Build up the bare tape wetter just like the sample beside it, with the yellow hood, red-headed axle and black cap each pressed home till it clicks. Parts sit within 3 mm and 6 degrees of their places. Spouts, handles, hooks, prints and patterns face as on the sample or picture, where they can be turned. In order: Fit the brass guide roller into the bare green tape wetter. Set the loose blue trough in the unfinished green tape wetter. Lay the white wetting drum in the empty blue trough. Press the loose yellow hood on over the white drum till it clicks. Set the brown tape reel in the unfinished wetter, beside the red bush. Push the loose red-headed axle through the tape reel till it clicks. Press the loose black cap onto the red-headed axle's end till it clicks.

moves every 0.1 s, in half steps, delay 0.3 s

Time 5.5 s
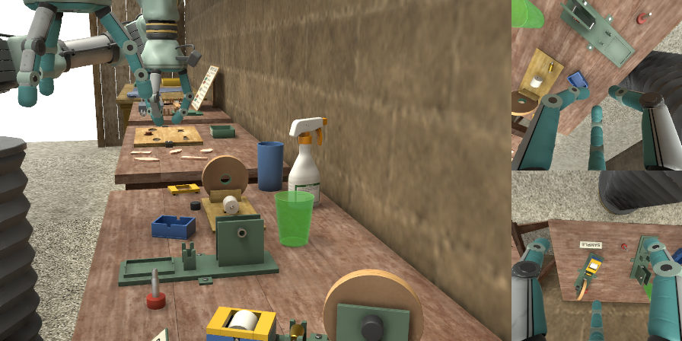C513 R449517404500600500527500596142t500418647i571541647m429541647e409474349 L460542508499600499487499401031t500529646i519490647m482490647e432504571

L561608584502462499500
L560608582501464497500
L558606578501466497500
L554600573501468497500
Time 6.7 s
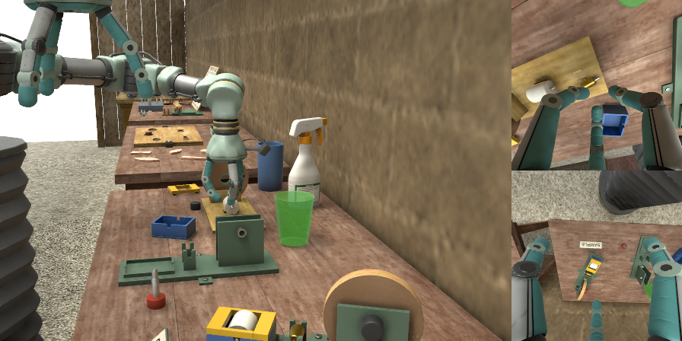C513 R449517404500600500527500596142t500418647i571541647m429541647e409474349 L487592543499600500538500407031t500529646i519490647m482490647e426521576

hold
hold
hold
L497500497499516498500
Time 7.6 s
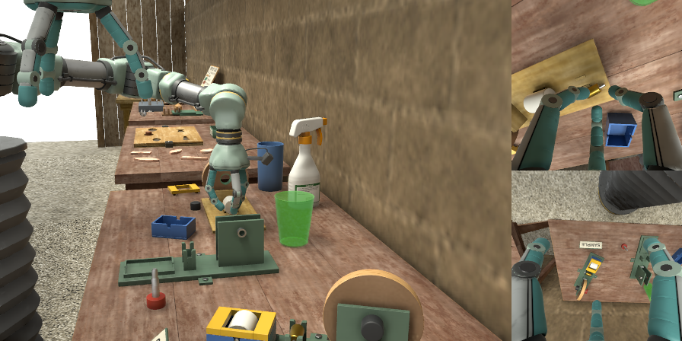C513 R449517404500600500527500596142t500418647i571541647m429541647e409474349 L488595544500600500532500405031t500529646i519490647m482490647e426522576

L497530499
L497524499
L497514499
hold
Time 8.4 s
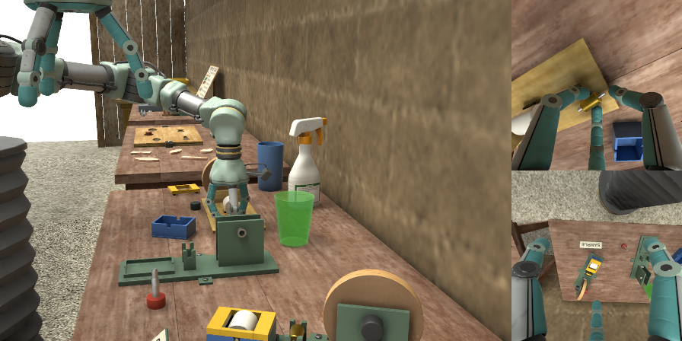C513 R449517404500600500527500596142t500418647i571541647m429541647e409474349 L487604543500600500524500403031t500529646i519490647m482490647e427525575

hold
Li492504500m508504500
Li492503500m508503500
Li491501500m509503499
Li489501498m512503497
Li488501497
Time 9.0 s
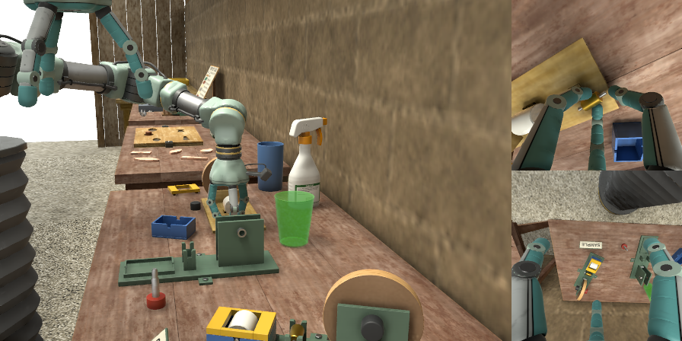C513 R449517404500600500527500596142t500418647i571541647m429541647e409474349 L487604543500600500524500403026t500528646i516493649m484492649e427525575

hold
hold
L496476495
L493448488
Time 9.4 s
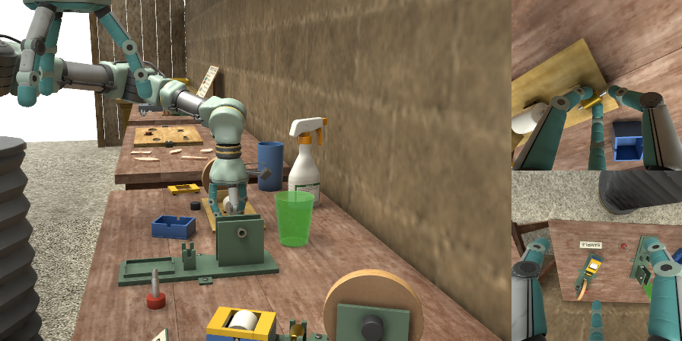C513 R449517404500600500527500596142t500418647i571541647m429541647e409474349 L487603543500600500524500403025t500528646i515493650m485493650e427525575

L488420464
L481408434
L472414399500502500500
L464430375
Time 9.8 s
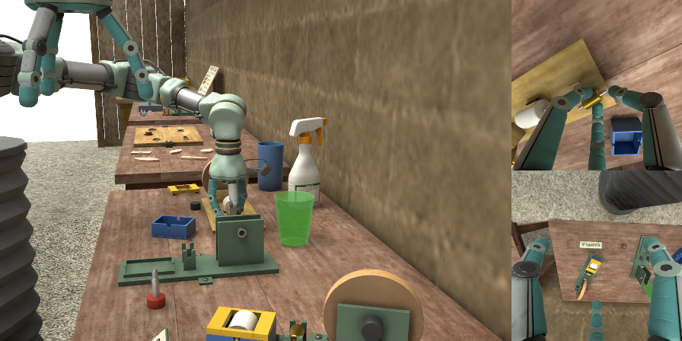C513 R449517404500600500527500596142t500418647i571541647m429541647e409474349 L487597541500600500524500403025t500528646i515493651m485493650e426523576

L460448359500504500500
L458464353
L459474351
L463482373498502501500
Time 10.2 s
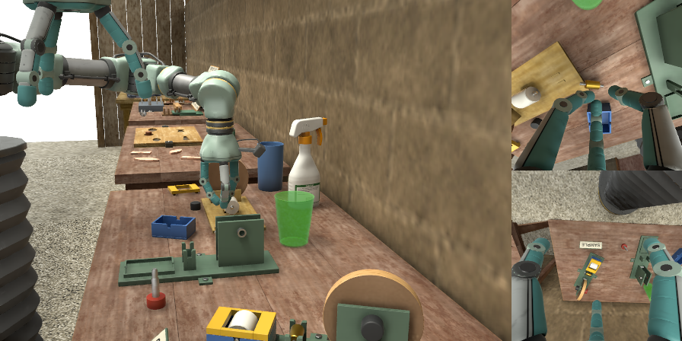C513 R449517404500600500527500596142t500418647i571541647m429541647e409474349 L483586526501600500523500403015t500528646i507493648m493495647e429521574

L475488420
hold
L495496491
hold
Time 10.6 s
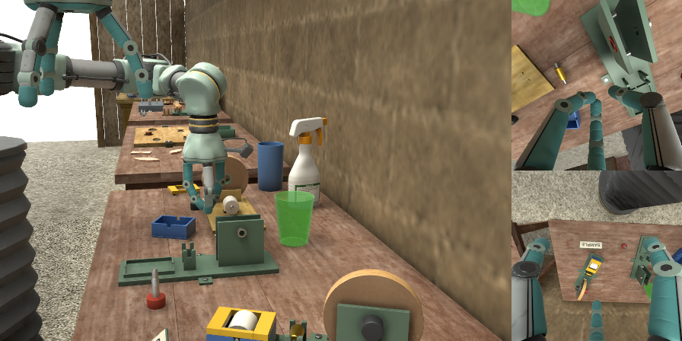C513 R449517404500600500527500596142t500418647i571541647m429541647e409474349 L477582501500600500522500402015t500529646i507493648m494495647e441522563

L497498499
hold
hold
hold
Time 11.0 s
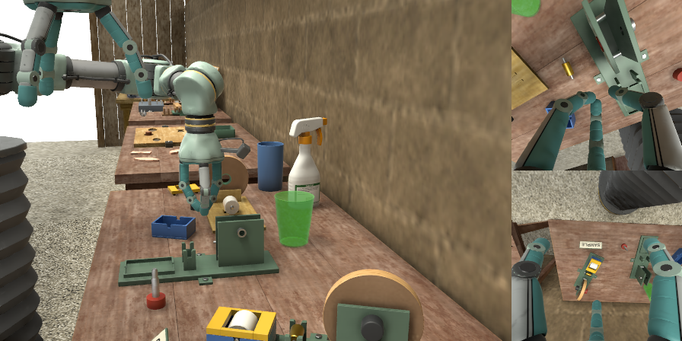C513 R449517404500600500527500596142t500418647i571541647m429541647e409474349 L476582501500600499521499402015t500529646i507493648m494495647e441522562

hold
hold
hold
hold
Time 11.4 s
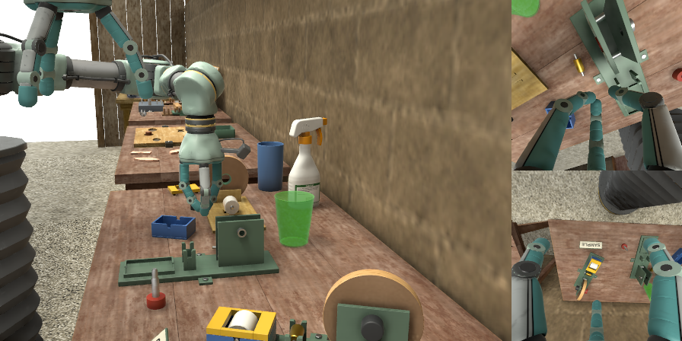C513 R449517404500600500527500596142t500418647i571541647m429541647e409474349 L476582500500600499521499402015t500529646i507493648m494495647e441522562

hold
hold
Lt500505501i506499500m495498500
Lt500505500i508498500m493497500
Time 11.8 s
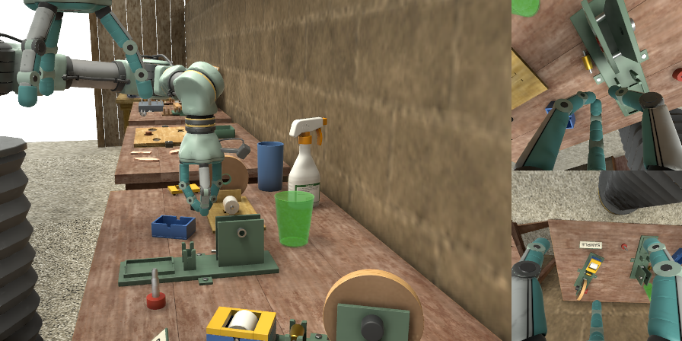C513 R449517404500600500527500596142t500418647i571541647m429541647e409474349 L476582500500600499521499402015t500529646i507493648m494495647e441522562

Li508498500m493497500
Lt500502500i507497500m493497500
Li505497499m494497500
hold
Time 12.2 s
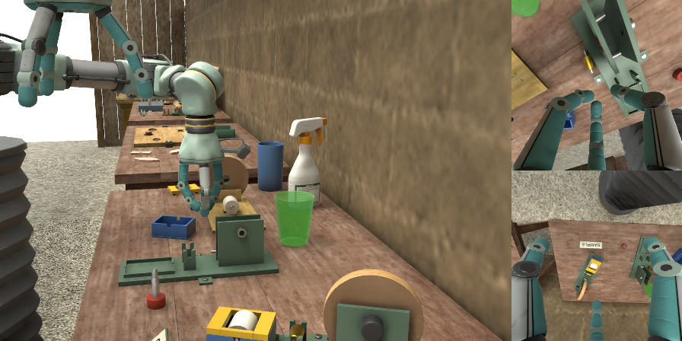C513 R449517404500600500527500596142t500418647i571541647m429541647e409474349 L476582500500600499521499402023t500533647i512493648m489493647e441522562

Li502499499
hold
hold
L503488501497484499500
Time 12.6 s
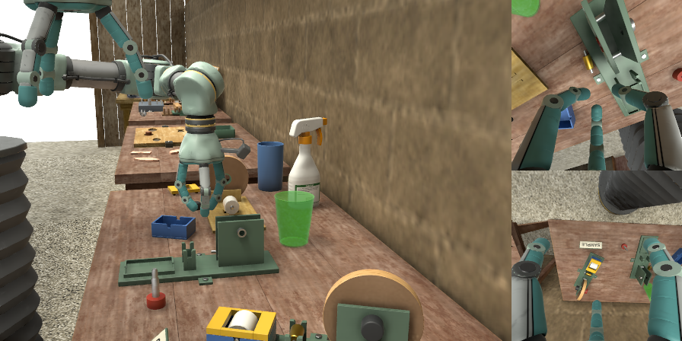C513 R449517404500600500527500596142t500418647i571541647m429541647e409474349 L476582500500600499521499402033t500534647i517490647m483490647e441522562

L507484502493466498500
L515492505486442497500
L522508507480426499500
L527524509477414501500
L528530511475408503500
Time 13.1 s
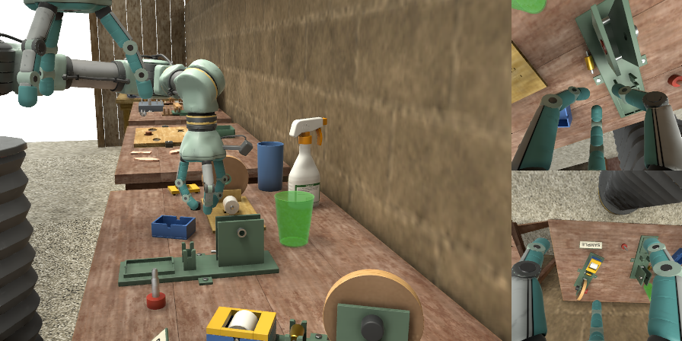C513 R449517404500600500527500596142t500418647i571541647m429541647e409474349 L478581501501600496536496407034t500534647i518490647m482490647e440523563

L525534510474406506500
L524534508473406508500
L522534507472410511500
L519532505475418512500
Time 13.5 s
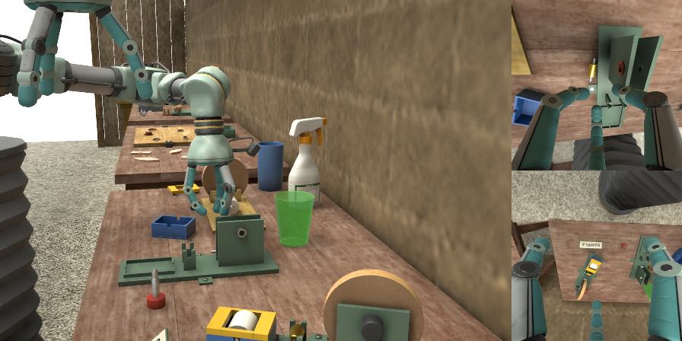C513 R449517404500600500527500596142t500418647i571541647m429541647e409474349 L482585502505599485573487432034t500534647i518490647m482490647e437527566

L515530505477428511500
L513528506480440510500
L510530505484456508500
L508530503490470506500
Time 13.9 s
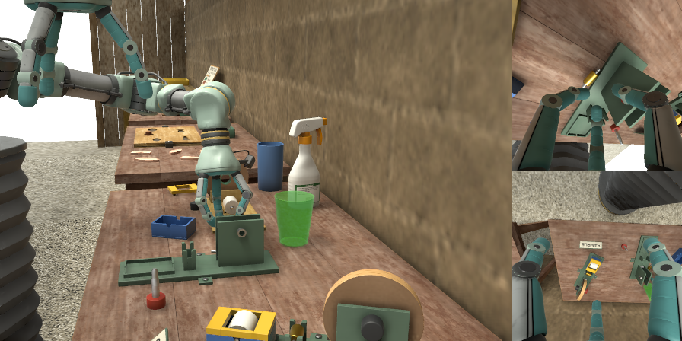C513 R449517404500600500527500596142t500418647i571541647m429541647e409474349 L486591503509596474597485478034t500534647i518490647m482490647e432533569

L503522501
hold
L497500499500498500500
hold
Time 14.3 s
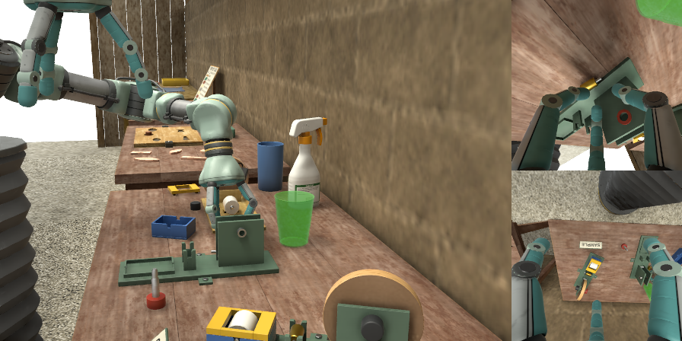C513 R449517404500600500527500596142t500418647i571541647m429541647e409474349 L488596504511594468599490505034t500534647i518490647m482490647e429537570

hold
L497508497498500501500
L496518495
L496528495
L497532497
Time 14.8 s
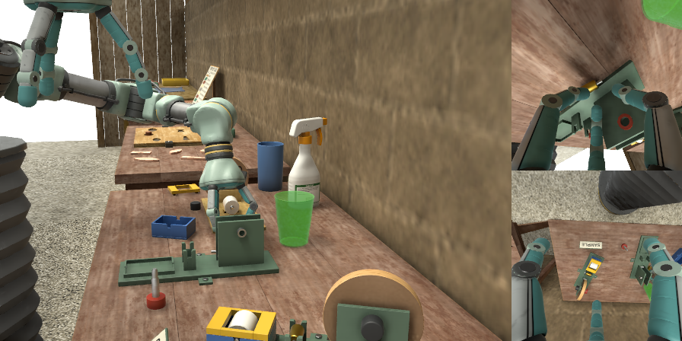C513 R449517404500600500527500596142t500418647i571541647m429541647e409474349 L488597504511594468599490506034t500534647i518490647m482490647e429537570

L497530497
L497526497
hold
L497506499
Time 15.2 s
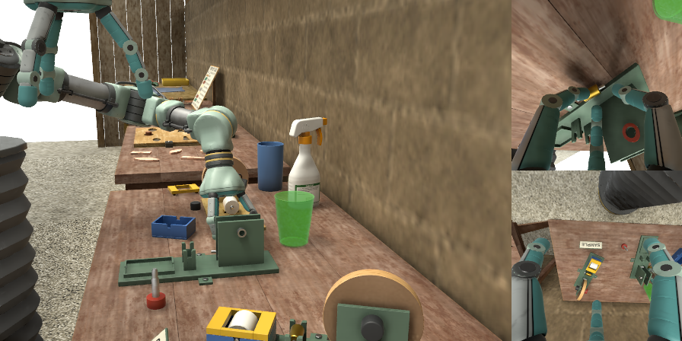C513 R449517404500600500527500596142t500418647i571541647m429541647e409474349 L488602503511594467599491507034t500534647i518490647m482490647e429539569

hold
hold
Li493504500m499500499
Lm507504500
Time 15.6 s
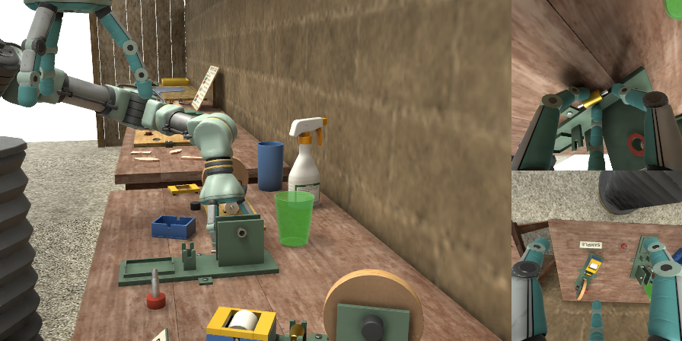C513 R449517404500600500527500596142t500418647i571541647m429541647e409474349 L488605503511594467599490506034t500534647i518490647m482490647e429541569

Li493504500m507504501
Li492505499
Li491505499
Li489505497
Li487505494
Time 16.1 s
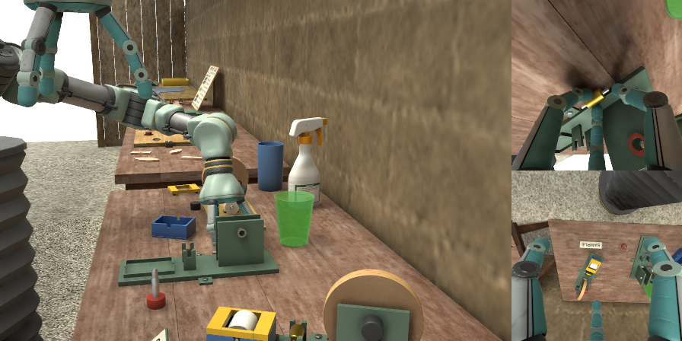C513 R449517404500600500527500596142t500418647i571541647m429541647e409474349 L488605503511594467599491506029t500534647i514493648m484492648e429541569

Li488503494
Li490501495
Li492498496
Li494497496
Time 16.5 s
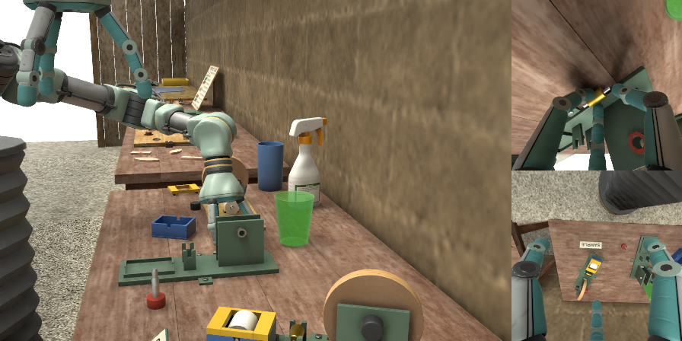C513 R449517404500600500527500596142t500418647i571541647m429541647e409474349 L488604503511594467599491507027t500534647i512495649m483493649e429541569

Li494496497
Li494497496
Li492499496
Li492502496
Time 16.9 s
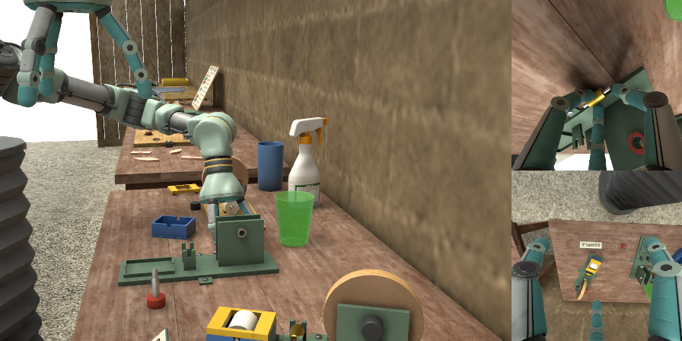C513 R449517404500600500527500596142t500418647i571541647m429541647e409474349 L488604503511594467599491507028t500534647i511493647m483493649e429541569

L498502501i491505496
L497500503i490507497
L498500507i492507498
L498500511504500499500i492507498
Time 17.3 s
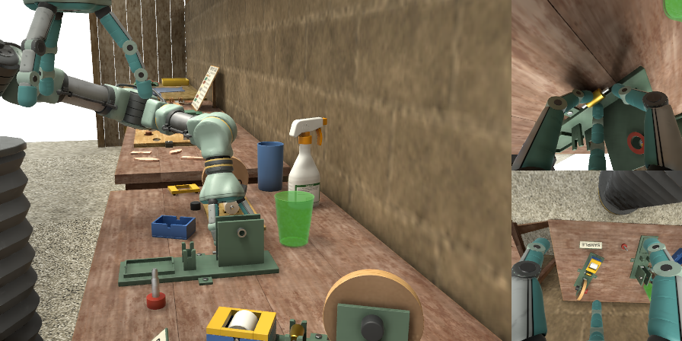C513 R449517404500600500527500596142t500418647i571541647m429541647e409474349 L488604503511594467599491507028t500534647i511492646m483493649e429541569

L498500511513500499500i493506497
L497500510526502501500i494503497
L498498505535502501500i496499497
L497498503541500501500i500493499
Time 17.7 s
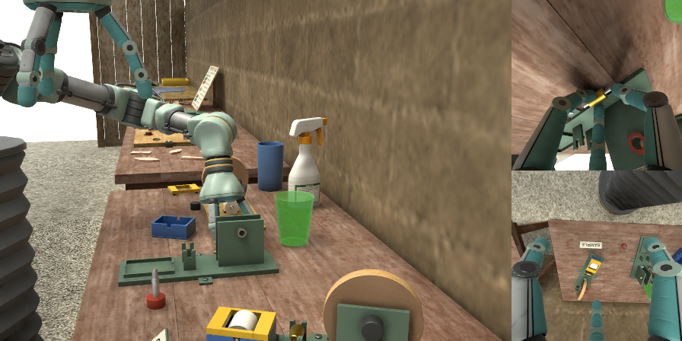C513 R449517404500600500527500596142t500418647i571541647m429541647e409474349 L488605505511594467599490506026t500534647i509497647m482494650e428540570

L498498501541500501500i502489500
L497498499537500501500i502487499
L497498499528500500500i501489500
Li499494500
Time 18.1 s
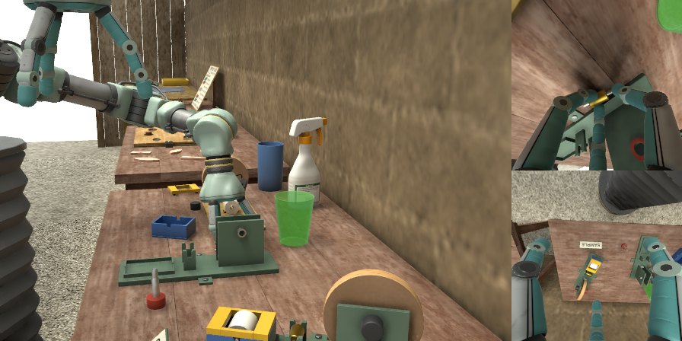C513 R449517404500600500527500596142t500418647i571541647m429541647e409474349 L488604506510598485599490504026t500534647i510496646m482494650e434539565

hold
hold
hold
hold
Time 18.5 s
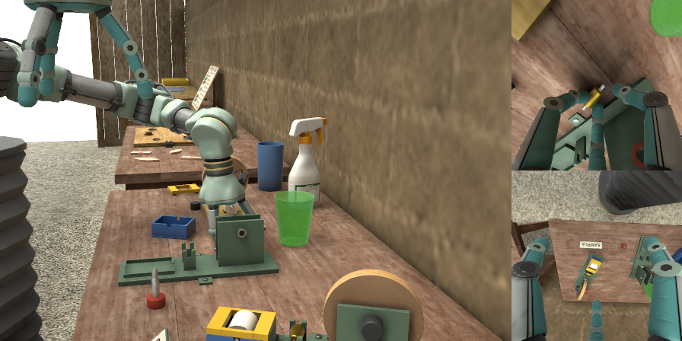C513 R449517404500600500527500596142t500418647i571541647m429541647e409474349 L488604507510599499599490503030t500534647i513486646m485493649e437538562

Li508506500m495497501
L497500499i511508499m492495500
Li512507499
Li504502499m496497499
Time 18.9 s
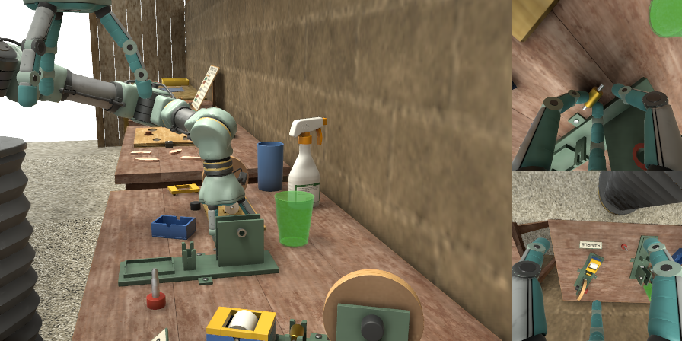C513 R449517404500600500527500596142t500418647i571541647m429541647e409474349 L488604507510599500599490503030t500534647i513486647m486494649e438538561

Li497498501m501499499
Li495497501m503500499
Li495497501m502500499
hold
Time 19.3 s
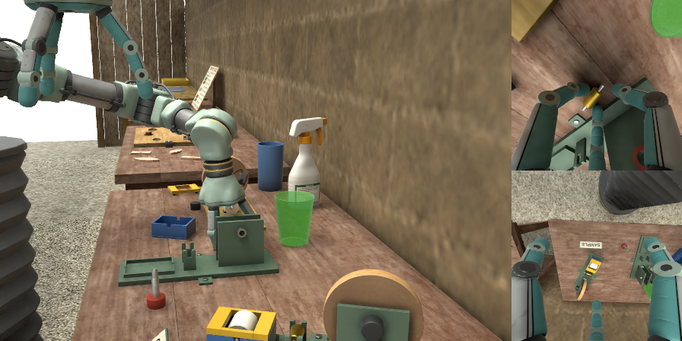C513 R449517404500600500527500596142t500418647i571541647m429541647e409474349 L488605507510599500599490503039t500534647i524493646m479489648e438538561

Lm501500499
hold
hold
L499498503500486504500
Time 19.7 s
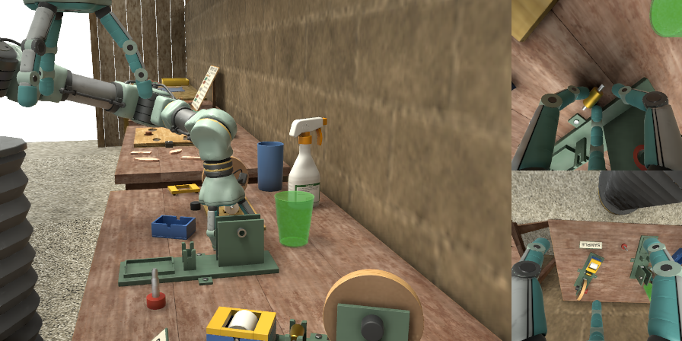C513 R449517404500600500527500596142t500418647i571541647m429541647e409474349 L488605507510599500599490503035t500534647i518489647m482489647e438538561

L501498504498474507500
L505498507497462510500
L505496507498456511500
L505496509498454511500
L507496506498456511500
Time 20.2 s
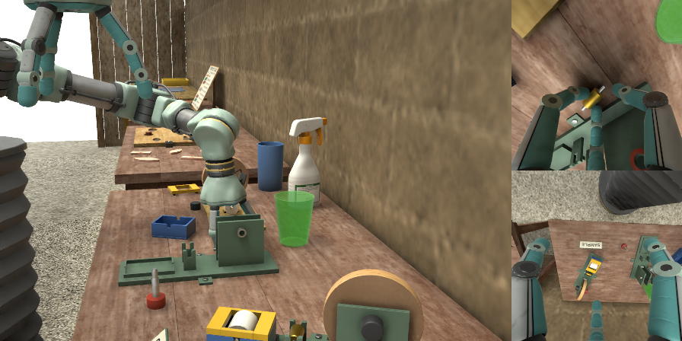C513 R449517404500600500527500596142t500418647i571541647m429541647e409474349 L489605507507600500599493514035t500534647i518489647m482489647e438539561

L504500505499468509500
L501506502
hold
L497504499
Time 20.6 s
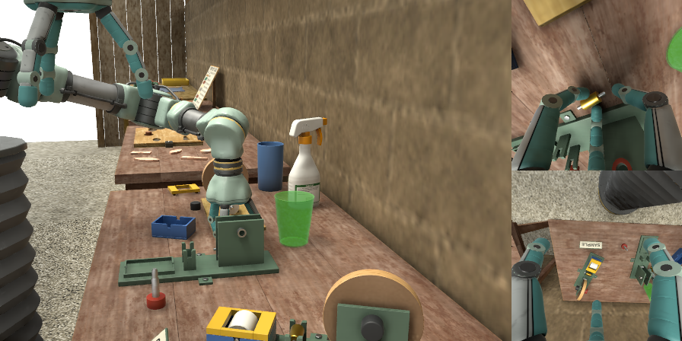C513 R449517404500600500527500596142t500418647i571541647m429541647e409474349 L490605509500600500593500538035t500534647i518489647m482489647e440539559

hold
hold
hold
Li492505500m508505500
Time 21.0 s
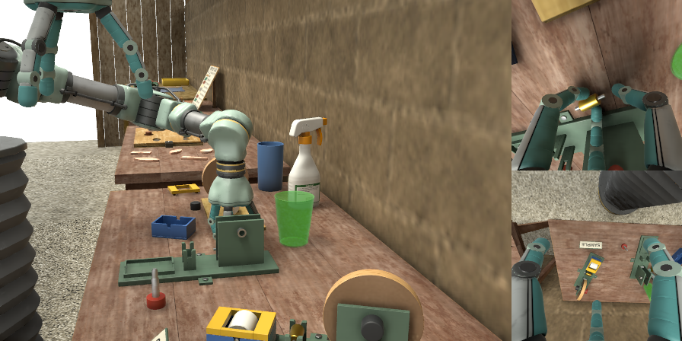C513 R449517404500600500527500596142t500418647i571541647m429541647e409474349 L490606509499600500591501540035t500534647i518489647m482489647e440540558

Li493504501m507504501
Li493504500m507504500
Li491504499m508504499
Li489503498m510504498
Lm511503498
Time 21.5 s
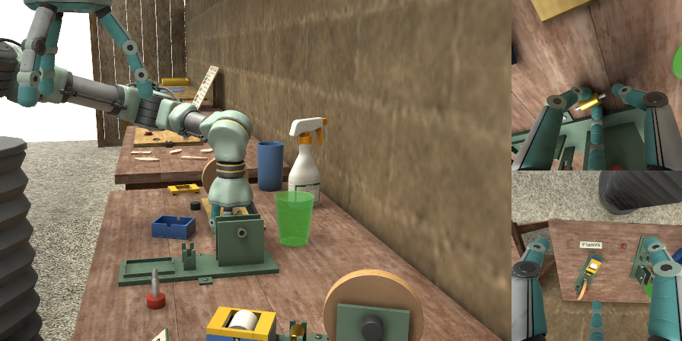C513 R449517404500600500527500596142t500418647i571541647m429541647e409474349 L490606509499600500592501540030t500534647i516492649m485492649e440540558

Lm511501497
hold
hold
L497476499500506500500
L496448500500514500500
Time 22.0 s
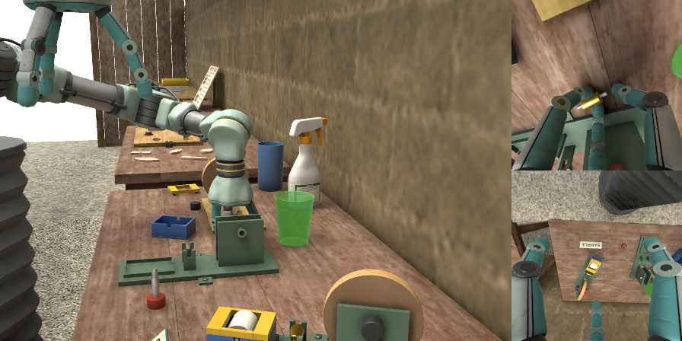C513 R449517404500600500527500596142t500418647i571541647m429541647e409474349 L490606509499600500592501540028t500534647i515494650m485494650e440540558

L494418496499536498500
L490400491499558498500
L485392482500578500500
L479394474500588500500
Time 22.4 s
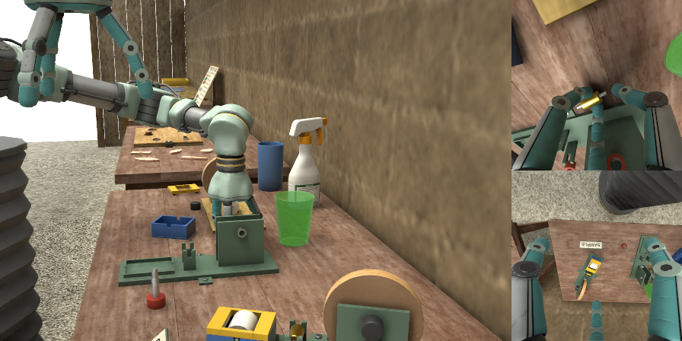C513 R450517404500600500527500596142t500418647i571541647m429541647e409474349 L490600509500600500594501533029t500534647i516494651m485494650e440536559

L472404462500592500500
L465418449500594500500
L456438436500596500500
L448458428500596500500
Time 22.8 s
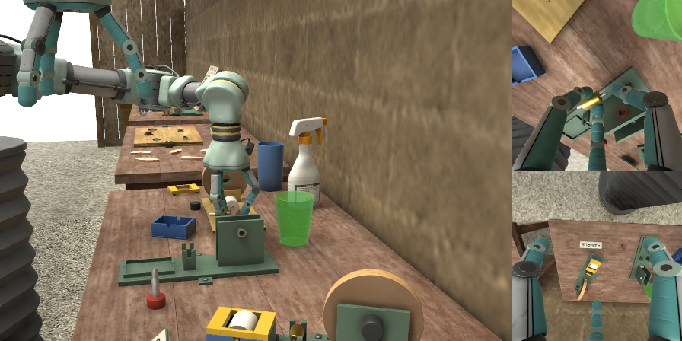C513 R449517404500600500527500596142t500418647i571541647m429541647e409474349 L488585506500600500600500493029t500534647i516494651m485494650e442528560

L443482421500594500500
L443504421500592500500
L449526430500586500500
L458544441500578500500
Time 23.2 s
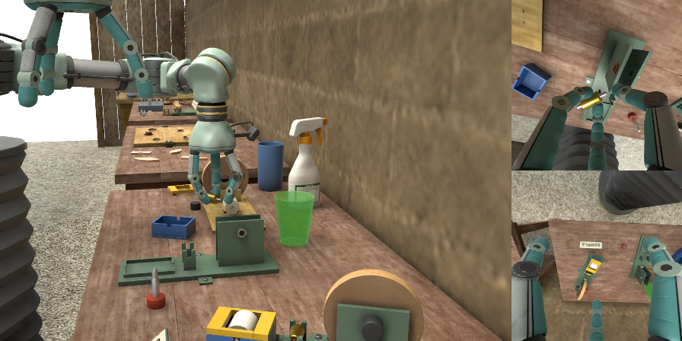C513 R449517404500600500527500596142t500418647i571541647m429541647e409474349 L480575494500600500578500437029t500534647i516494651m485494650e446521556

L469558459500568500500
L478562472500556500500
L487558484500542500500
L493550492500528500500
